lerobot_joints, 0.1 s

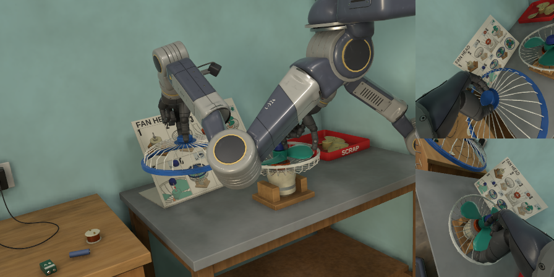R joints -18 24 -30 110 4 -94 15, 388 77 172, 0 0 -100, 80 59 0, 46, tips 15 4 124, 16 87 125, 7 43 74, -10 40 66, -21 39 59. L joints 82 60 -53 99 73 -91 -19, 442 411 271, 0 0 -100, -94 34 0, 33, tips 16 -22 124, 24 -71 126, 6 -71 125, -10 -43 56, -22 -42 51. Torso joints 595. Base. Camera -560 848 541, 86 -43 -25, -47 -87 -12
{"right_j1.pos": -17.5, "right_j2.pos": 24.0, "right_j3.pos": -30.3, "right_j4.pos": 109.5, "right_j5.pos": 3.8, "right_j6.pos": -93.7, "right_j7.pos": 14.7, "right_grip.pos": 48, "right_thumb_x.pos": 14.8, "right_thumb_y.pos": 4.2, "right_thumb_z.pos": 124.4, "right_index_x.pos": 15.5, "right_index_y.pos": 86.9, "right_index_z.pos": 125.5, "right_middle_x.pos": 6.5, "right_middle_y.pos": 43.3, "right_middle_z.pos": 74.5, "right_ring_x.pos": -9.9, "right_ring_y.pos": 40.2, "right_ring_z.pos": 65.9, "right_little_x.pos": -21.2, "right_little_y.pos": 38.7, "right_little_z.pos": 59.2, "left_j1.pos": 81.7, "left_j2.pos": 60.0, "left_j3.pos": -53.3, "left_j4.pos": 98.6, "left_j5.pos": 72.6, "left_j6.pos": -91.0, "left_j7.pos": -18.8, "left_grip.pos": 35, "left_thumb_x.pos": 15.6, "left_thumb_y.pos": -22.5, "left_thumb_z.pos": 124.4, "left_index_x.pos": 23.8, "left_index_y.pos": -70.6, "left_index_z.pos": 125.7, "left_middle_x.pos": 6.4, "left_middle_y.pos": -71.3, "left_middle_z.pos": 125.3, "left_ring_x.pos": -9.9, "left_ring_y.pos": -43.0, "left_ring_z.pos": 55.6, "left_little_x.pos": -21.6, "left_little_y.pos": -41.7, "left_little_z.pos": 51.2, "t1.pos": 594.6, "forward.pos": 0.0, "left.pos": 0.0, "turn_left.pos": 0.0}

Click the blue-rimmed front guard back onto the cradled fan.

{"right_j1.pos": -17.9, "right_j2.pos": 26.1, "right_j3.pos": -30.0, "right_j4.pos": 106.4, "right_j5.pos": 6.2, "right_j6.pos": -92.2, "right_j7.pos": 13.1, "right_grip.pos": 49, "right_thumb_x.pos": 14.7, "right_thumb_y.pos": 4.1, "right_thumb_z.pos": 124.8, "right_index_x.pos": 15.5, "right_index_y.pos": 88.8, "right_index_z.pos": 125.3, "right_middle_x.pos": 6.5, "right_middle_y.pos": 43.4, "right_middle_z.pos": 73.7, "right_ring_x.pos": -10.0, "right_ring_y.pos": 40.2, "right_ring_z.pos": 66.1, "right_little_x.pos": -20.8, "right_little_y.pos": 38.8, "right_little_z.pos": 58.8, "left_j1.pos": 81.5, "left_j2.pos": 60.1, "left_j3.pos": -53.3, "left_j4.pos": 98.3, "left_j5.pos": 72.6, "left_j6.pos": -90.9, "left_j7.pos": -18.9, "left_grip.pos": 19, "left_thumb_x.pos": 18.8, "left_thumb_y.pos": -60.4, "left_thumb_z.pos": 109.4, "left_index_x.pos": 20.9, "left_index_y.pos": -49.6, "left_index_z.pos": 119.5, "left_middle_x.pos": 6.5, "left_middle_y.pos": -52.3, "left_middle_z.pos": 117.4, "left_ring_x.pos": -10.1, "left_ring_y.pos": -42.8, "left_ring_z.pos": 55.5, "left_little_x.pos": -21.3, "left_little_y.pos": -41.6, "left_little_z.pos": 51.3, "t1.pos": 594.6, "forward.pos": -0.1, "left.pos": -0.1, "turn_left.pos": 0.0}
